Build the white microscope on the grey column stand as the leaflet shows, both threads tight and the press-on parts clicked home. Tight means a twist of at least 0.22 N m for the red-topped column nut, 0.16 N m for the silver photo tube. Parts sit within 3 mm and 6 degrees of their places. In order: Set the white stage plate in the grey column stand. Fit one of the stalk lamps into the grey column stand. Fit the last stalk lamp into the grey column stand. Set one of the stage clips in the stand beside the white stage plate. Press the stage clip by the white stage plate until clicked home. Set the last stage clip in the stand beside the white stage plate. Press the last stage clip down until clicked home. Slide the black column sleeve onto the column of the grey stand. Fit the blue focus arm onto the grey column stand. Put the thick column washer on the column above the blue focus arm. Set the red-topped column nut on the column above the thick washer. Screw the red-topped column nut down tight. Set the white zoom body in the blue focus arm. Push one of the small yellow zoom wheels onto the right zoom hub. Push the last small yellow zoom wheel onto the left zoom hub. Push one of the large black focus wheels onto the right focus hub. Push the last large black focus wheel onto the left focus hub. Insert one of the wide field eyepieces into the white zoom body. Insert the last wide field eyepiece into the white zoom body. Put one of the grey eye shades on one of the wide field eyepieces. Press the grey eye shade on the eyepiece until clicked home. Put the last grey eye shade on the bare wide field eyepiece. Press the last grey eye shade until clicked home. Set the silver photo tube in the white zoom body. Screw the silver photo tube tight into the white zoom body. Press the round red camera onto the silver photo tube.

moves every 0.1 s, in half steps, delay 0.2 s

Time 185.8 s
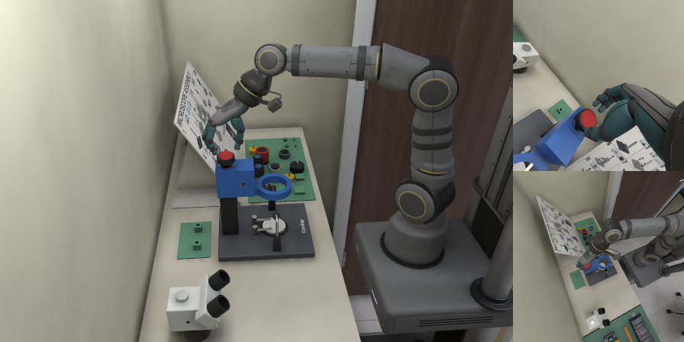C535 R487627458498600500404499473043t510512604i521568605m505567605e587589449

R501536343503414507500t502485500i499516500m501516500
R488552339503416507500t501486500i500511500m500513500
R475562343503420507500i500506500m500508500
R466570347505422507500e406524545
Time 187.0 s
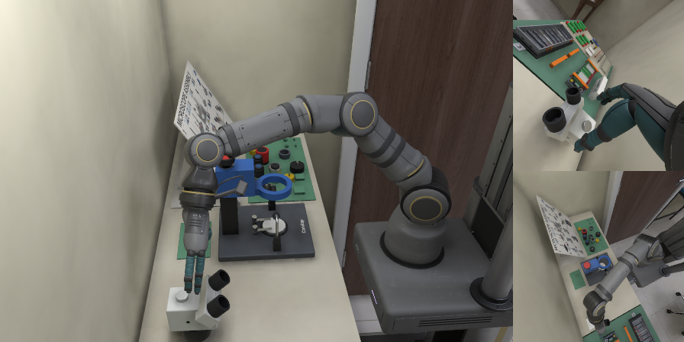C535 R472658393487599500499500400078t513494604i520584606m505584605e545611452

hold
R500500502500500500500
hold
hold
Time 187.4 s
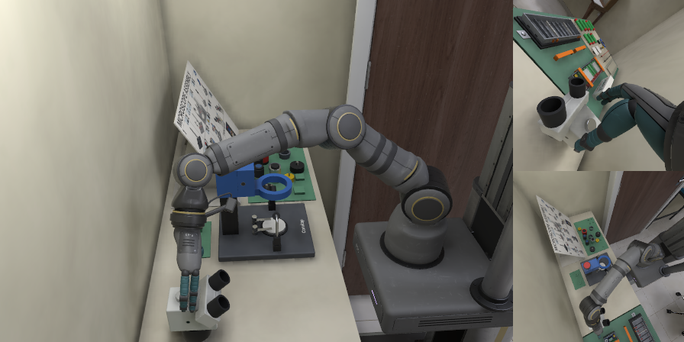C535 R470662392486599500503500400078t513494604i520584606m505584605e544613451

R498520502500498500500
R498538502t500504500i500498500m500498500
R493554503t500509500i500492500m500492500
R493552503t500512500i500489500m500488500
R496536501t500512500i500490500m500488500
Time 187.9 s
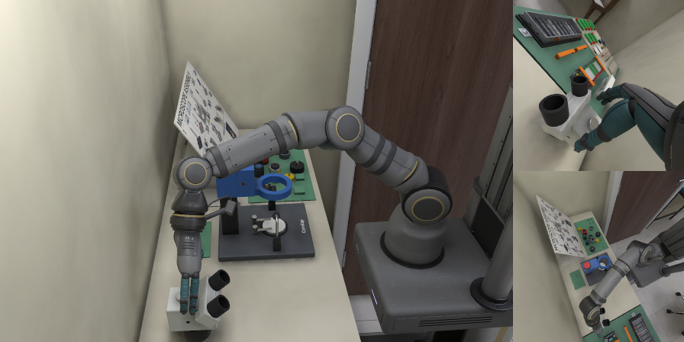C535 R470666392486599500504500400075t513496604i520583606m505583605e542614452

Rt500512500i500490500m500488500
Rt500508500i501498500m500501500
Rt501514499i500496500m500494499
Rt502529495i500489499m500487497
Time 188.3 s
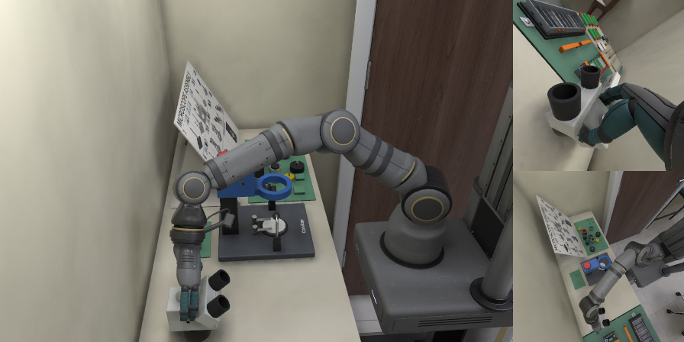C535 R469672392486599500503500400054t513506605i519573606m505573606e541616452

Rt503539490i499481498m500480495
hold
Rt503539489i499480498m499479495
hold
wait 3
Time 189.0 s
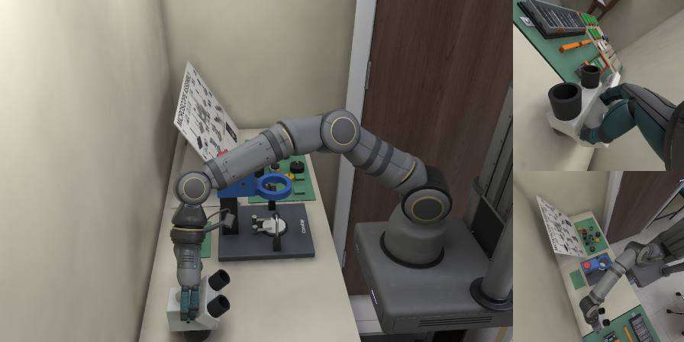C535 R469672392486599500503500400052t512508605i519572605m505573605e541616452

R500478502
R504456503
R520434512
R540422526
R561414544
R572414559498498500500
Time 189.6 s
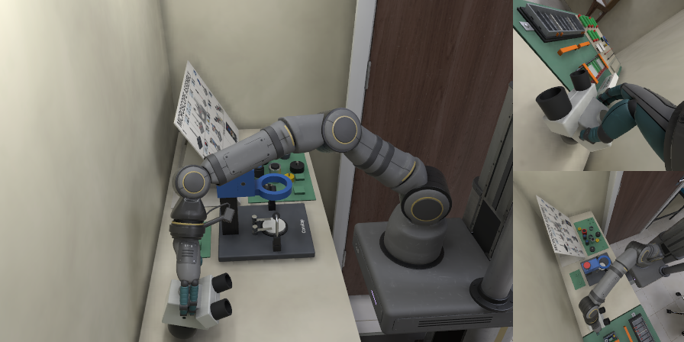C535 R472664394486599500503500400052t513508605i520572606m505572605e545611453

R578418572
R577426578
R576430582
R574432583
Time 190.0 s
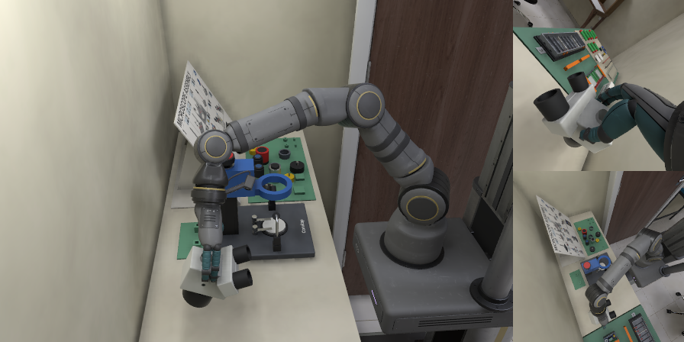C535 R483652403486599499504499400052t513508605i520572606m505572605e560599459

R571434587502498498500
R569434588
R568436592
R566438594
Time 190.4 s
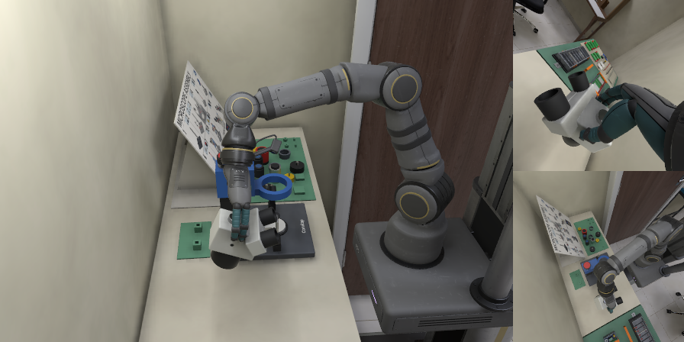C535 R497640420485599500505500400052t513508605i520572606m505572605e577592457

R565440598
R563442599
R560442603500498498500
R555446606
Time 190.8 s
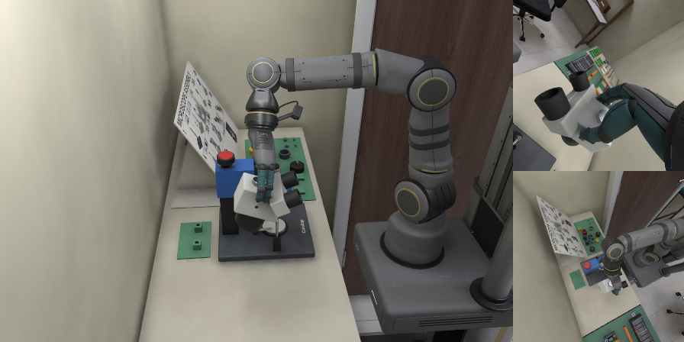C535 R507632434486599500505500400052t513508605i520572606m505572605e587589448

R549454607
R541464606
R524484590
R507502571500498500500
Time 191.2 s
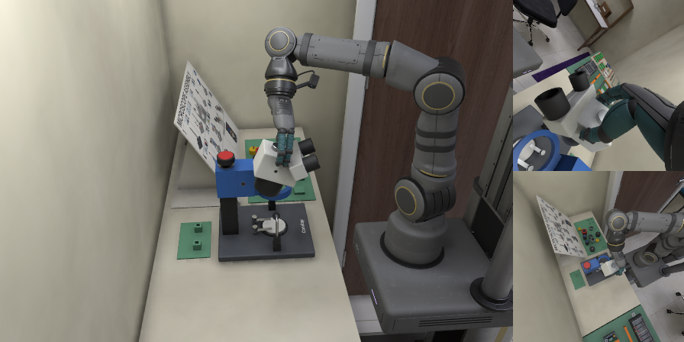C535 R516624453486599500506500400052t513508605i520572606m505572605e588589448

R496524542
R494534521
R497526506
R500512500
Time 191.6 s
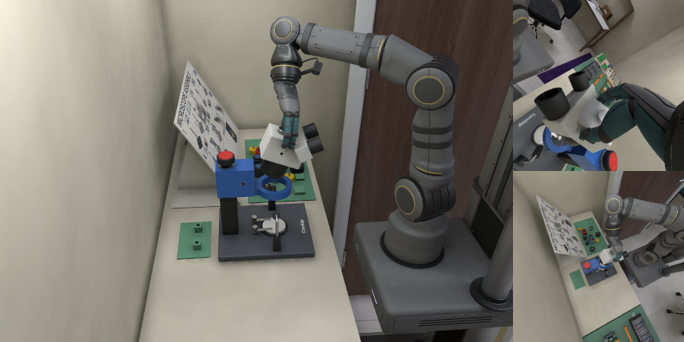C535 R517626464486599499506500400052t513508605i520572606m505572605e587589453

hold
hold
hold
hold
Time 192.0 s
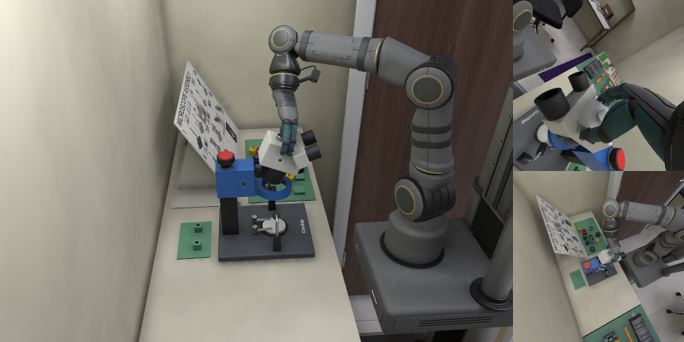C535 R517629464486599499507500400052t513508605i520572606m505572605e587589453

R504494501
R506496501
R508496501498500500500
R508498501
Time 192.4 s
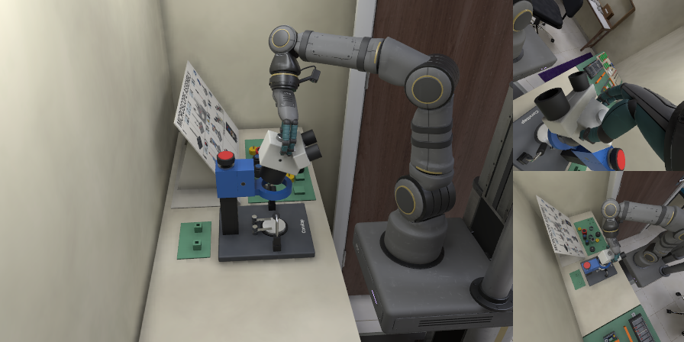C535 R518629464486599499507500400052t513508605i520572606m505572605e587589452

R506500501
R504502501
R502504500
R500504502
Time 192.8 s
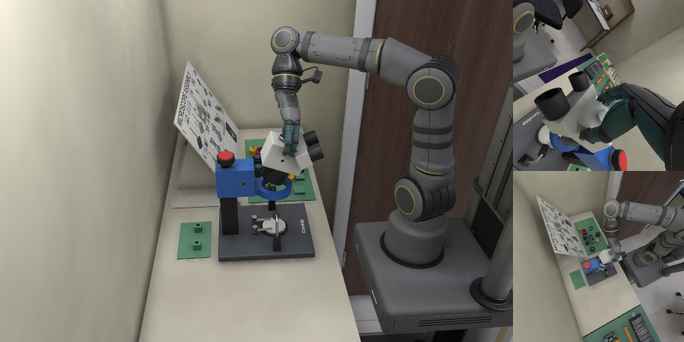C535 R519630464486599499507500400052t513508605i520572606m505572605e588589452

R500506502
R500506500
R500506500
R500504500
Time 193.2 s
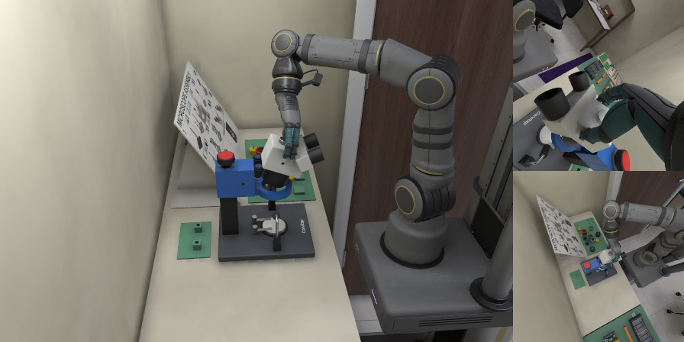C535 R519632464486599499507500400052t513508605i520572606m505572605e588589452

R496500501
R492496500
R488492500
R488490500
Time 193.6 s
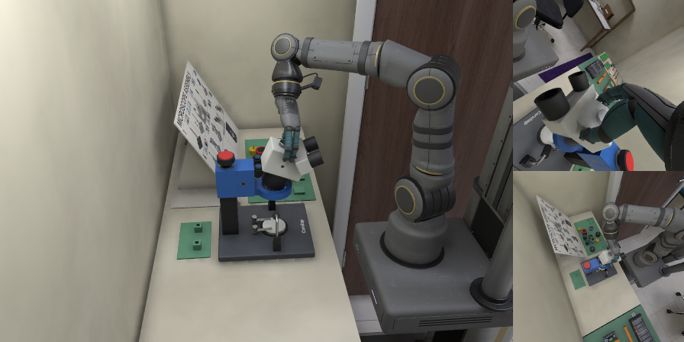C535 R518633464486599499507500400052t513508605i520572606m505572605e587589452

R488492498500498500500
R488492498
R488492500
R488492500
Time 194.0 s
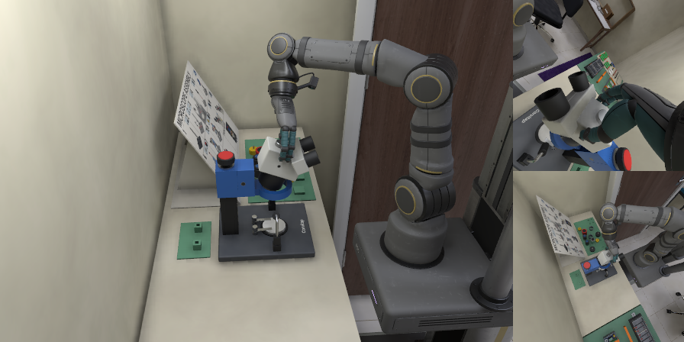C535 R516633464486599499507500400052t513508605i520572606m505572605e586589454

R488492500
R488492500
R488492500
R488492500
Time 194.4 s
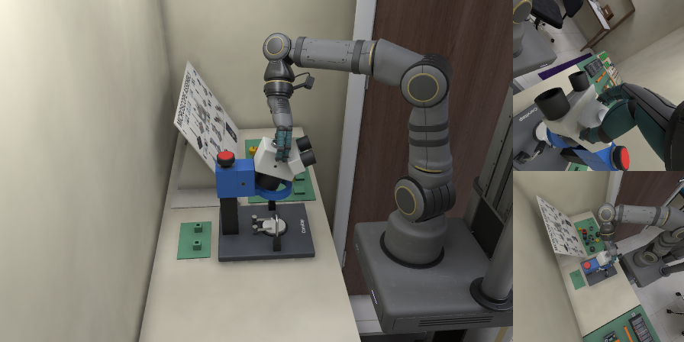C535 R514633464486599498507499400052t514508605i520572606m505572605e585590456

R488494500499500496500
R486494499500500492500t500539488m500480496
R486496499500502488500
R486496499500502488500
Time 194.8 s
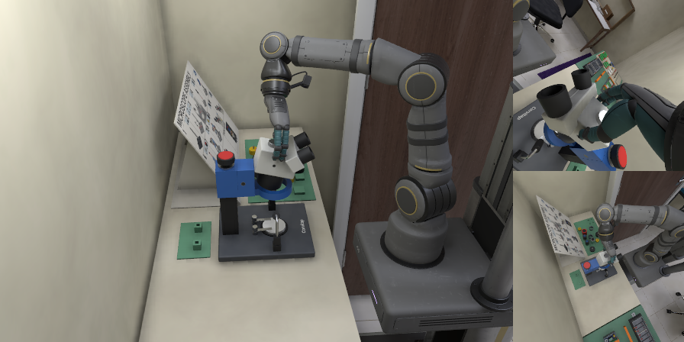C535 R512632464489599498507499400052t515508605i520572606m506572605e583590459

R488496500500500488500
R490496500500500488500
R488496500500500488500
R490496500502500488500
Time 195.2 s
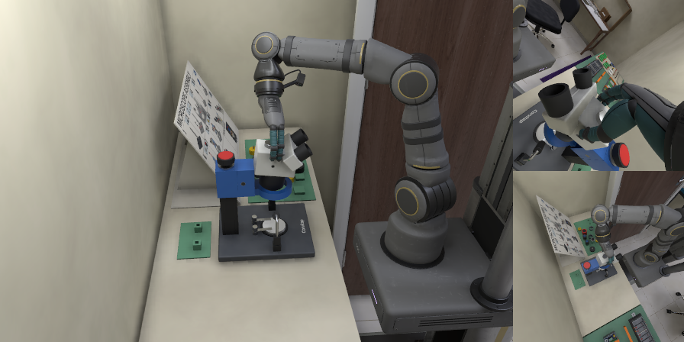C535 R511632464496600499507499400052t515508605i520573606m506572606e580592463

R492498500501500492500
R496502499t499539488m499479494
R498504500
R500506500
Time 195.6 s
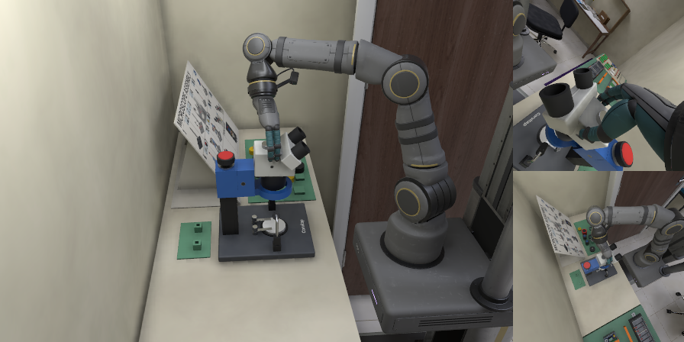C535 R510632464502600500507499400052t515508605i520573606m506572606e578593465

R500508502
R502506500
R502504500
R502504500
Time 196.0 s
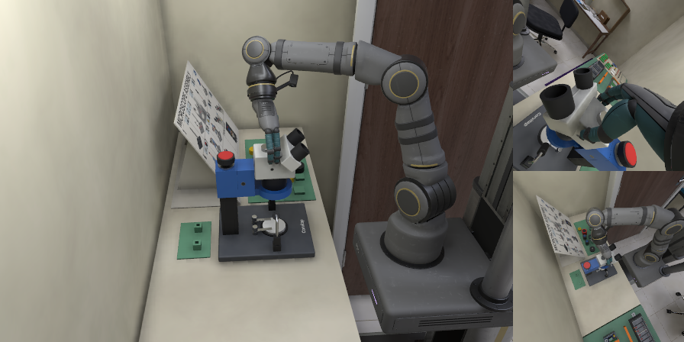C535 R510635464502600499507499400052t513509605i520573606m506573606e578593465

R500504500
R500506500
R500506500
R500508500
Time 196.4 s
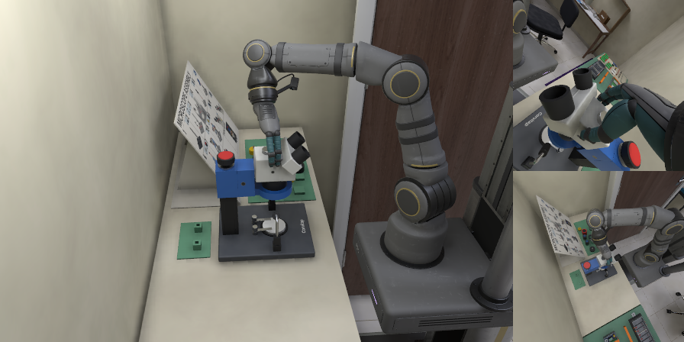C535 R511636464502600499507499400052t512509605i520573606m506573606e578593464

R498508500
R498508500
R498508500
R500508500
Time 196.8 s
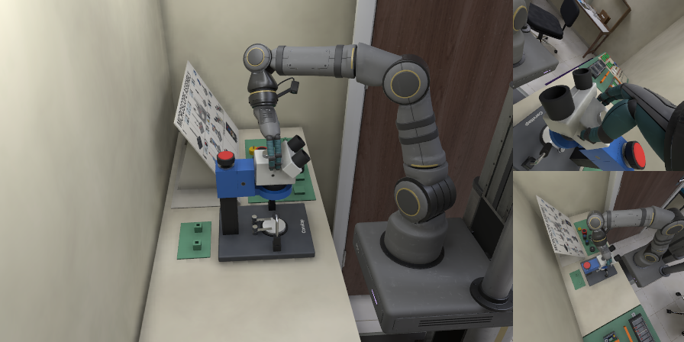C535 R511639464502600499507499400052t512509605i520573606m506573606e578592464

R500506500
R500506500
R498506502t503539488
R498508502e500504510
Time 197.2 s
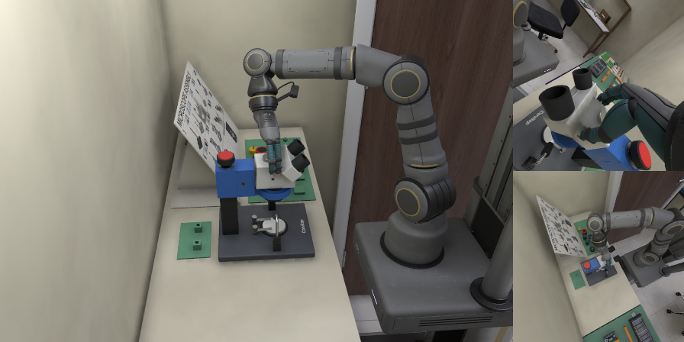C535 R511641463502600499507499400052t512508605i520572606m506573606e578592464

R498508500
R500510500
hold
hold
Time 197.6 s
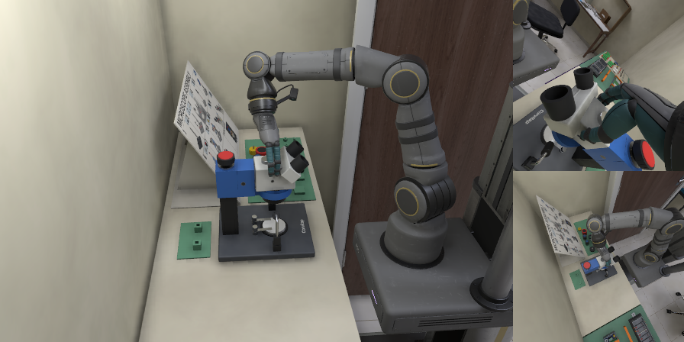C535 R510642464502600499507499400052t512508605i520572606m506573606e579593465

R500494500
hold
hold
hold
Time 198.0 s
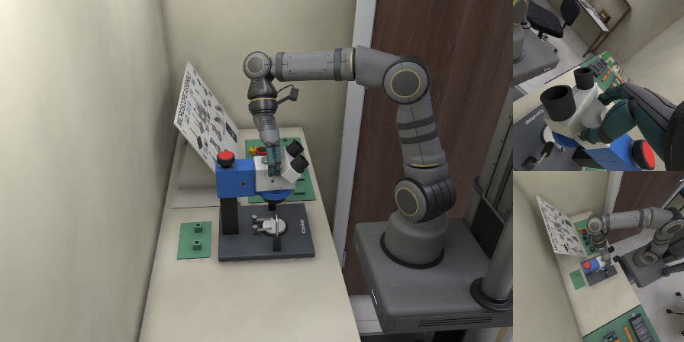C535 R510642463502600499507499400052t512508605i520572606m506572606e579593465

Rt505539488
hold
R502502500t503525495i499488499m499487497
R502500500t500504500i500498500m500498500
Rt499499500i500501500m500501500
R500498502t499499500i500502500m500502500
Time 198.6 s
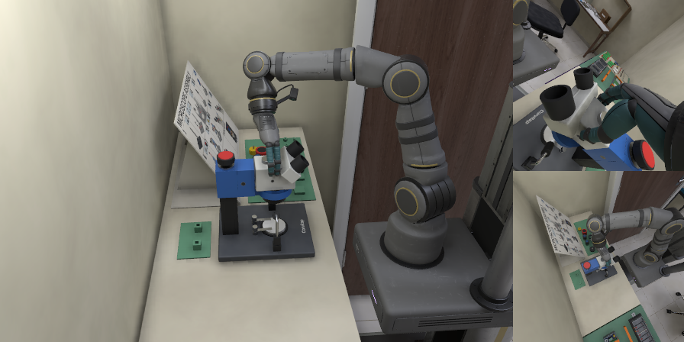C535 R511642463502600499507499400053t512507604i520572605m506572606e579593465

R500498502t500499500i500502500m500502500
Rt500499500i500503500m500503500
R500492500t500493499i500508500m500507500
R500472500t501489499i500515498m500511499
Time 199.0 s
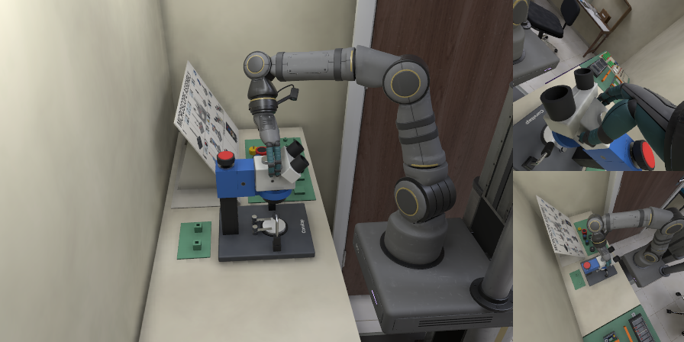C535 R511642464502600499507499400058t512505604i520575605m506575606e579593465

R498454500t501489500i500516497m500511499
R498446502t501494500i500510497m499505499
R498454502i500501500m499500500
R500472502t500501500i500496502
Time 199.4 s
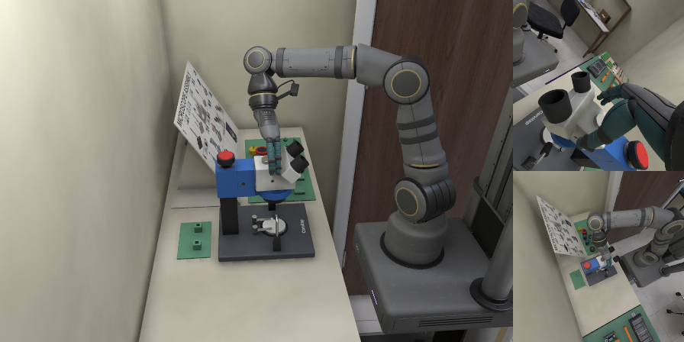C535 R511637463502600500507499400081t513494604i520591604m506586605e579593465

R500488500i500494502
Ri500494501
hold
hold
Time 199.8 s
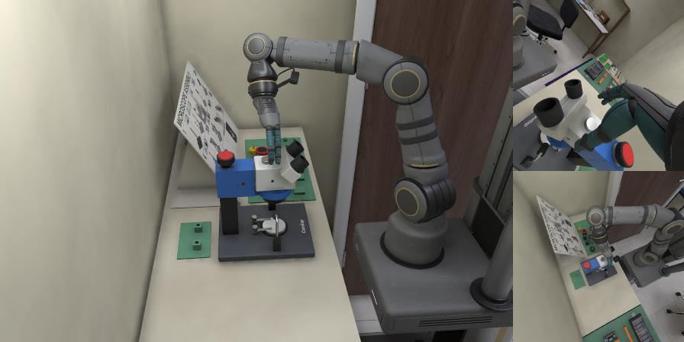C535 R511632464502600500507499400079t513494604i520586605m505585605e578593465

hold
Rt500499500i499504498m500490499
Rt500498500i496506498m499471491
Rt500496499i494507497m499457473
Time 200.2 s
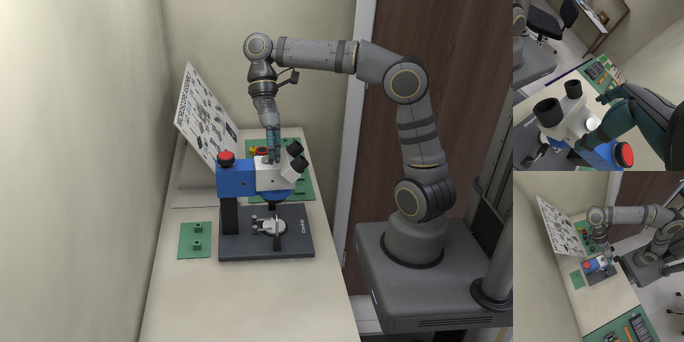C535 R511632464502600499507499400074t513493604i519581607m505579605e578593465

Ri495507497m500463462
Rm501480467
Rm501494482
Rm501499493
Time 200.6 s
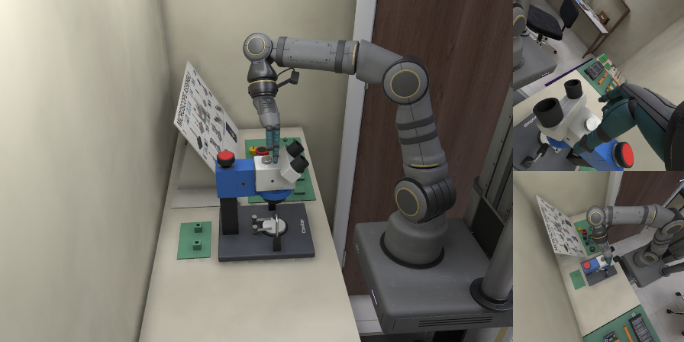C535 R511632464502600499507499400059t513490603i514585605m505538569e578593465

hold
Rm500500499
hold
R498498510500502500500t500509501i499496500
R494492540500512500500t500514501i499491500
R490482575500524500500t500516501i500489500
